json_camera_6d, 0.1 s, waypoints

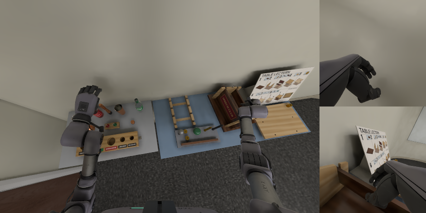R 651 -26 817, -7 -3 100, 93 -36 6, 28, tips 15 25 124, 22 68 125, 5 67 125, -12 64 121, -32 65 109. L -316 -59 546, -17 -46 87, -30 87 40, 36, tips 15 -22 124, 23 -72 125, 5 -72 125, -13 -72 122, -34 -73 109. Base. Head 0 67. Camera 865, 0 -39 -92
{"right": {"position": [0.651, -0.026, 0.817], "rotation": [-0.353, -0.934, -0.049, 0.933, -0.356, 0.057], "gripper": 0.028, "thumb": [0.015, 0.025, 0.124], "index": [0.022, 0.068, 0.125], "middle": [0.005, 0.067, 0.125], "ring": [-0.012, 0.064, 0.121], "little": [-0.032, 0.065, 0.109]}, "left": {"position": [-0.316, -0.059, 0.546], "rotation": [0.939, 0.190, 0.285, -0.296, 0.869, 0.396], "gripper": 0.036, "thumb": [0.015, -0.022, 0.124], "index": [0.023, -0.072, 0.125], "middle": [0.005, -0.072, 0.125], "ring": [-0.013, -0.072, 0.122], "little": [-0.034, -0.073, 0.109]}, "base": [0.000, 0.000, 0.000], "head": [0.000, 1.169]}

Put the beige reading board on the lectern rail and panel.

{"right": {"position": [0.651, -0.031, 0.806], "rotation": [-0.354, -0.934, -0.049, 0.933, -0.356, 0.059], "gripper": 0.036, "thumb": [0.015, 0.021, 0.124], "index": [0.023, 0.072, 0.125], "middle": [0.005, 0.072, 0.125], "ring": [-0.013, 0.070, 0.121], "little": [-0.033, 0.071, 0.109]}, "left": {"position": [-0.317, -0.059, 0.545], "rotation": [0.939, 0.190, 0.286, -0.296, 0.869, 0.396], "gripper": 0.037, "thumb": [0.015, -0.021, 0.124], "index": [0.023, -0.072, 0.125], "middle": [0.005, -0.072, 0.126], "ring": [-0.013, -0.072, 0.122], "little": [-0.033, -0.073, 0.109]}, "base": [0.000, 0.000, 0.000], "head": [0.002, 1.169]}
